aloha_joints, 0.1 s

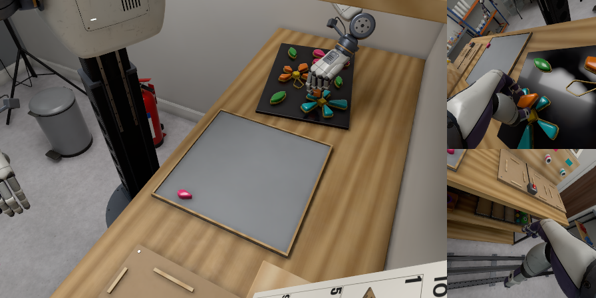R joints 80 124 -146 141 -16 -27 76, 190 -370 85, 0 0 -100, 100 0 0, 96, tips 15 -12 123, 21 106 124, 4 106 125, -13 107 122, -28 104 102. L joints 50 83 -84 77 131 -72 -124, 348 513 70, 1 0 -100, 17 99 0, 14, tips 15 -27 124, 15 -68 125, 6 -45 63, -10 -43 56, -22 -41 51. Torso joints 783. Base. Camera 876 -247 724, -56 40 -73, 60 80 -2
[0.867, 1.445, -1.466, 1.340, 2.280, -1.256, -2.165, 0.15, 0.015, -0.027, 0.124, 0.015, -0.068, 0.125, 0.006, -0.045, 0.063, -0.010, -0.043, 0.056, -0.022, -0.041, 0.051, 1.399, 2.169, -2.554, 2.461, -0.272, -0.478, 1.322, 1.00, 0.015, -0.012, 0.123, 0.021, 0.106, 0.124, 0.004, 0.106, 0.125, -0.013, 0.107, 0.122, -0.028, 0.104, 0.102, 0.783, 0.000, 0.000, 0.000]

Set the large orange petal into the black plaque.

[0.821, 1.508, -1.479, 1.388, 2.233, -1.307, -2.329, 0.00, 0.016, -0.034, 0.123, 0.016, -0.061, 0.124, 0.006, -0.045, 0.063, -0.010, -0.042, 0.056, -0.021, -0.041, 0.051, 1.398, 2.169, -2.554, 2.461, -0.272, -0.478, 1.322, 1.00, 0.015, -0.012, 0.123, 0.021, 0.106, 0.124, 0.004, 0.106, 0.125, -0.013, 0.107, 0.122, -0.028, 0.104, 0.102, 0.783, 0.000, 0.000, 0.000]
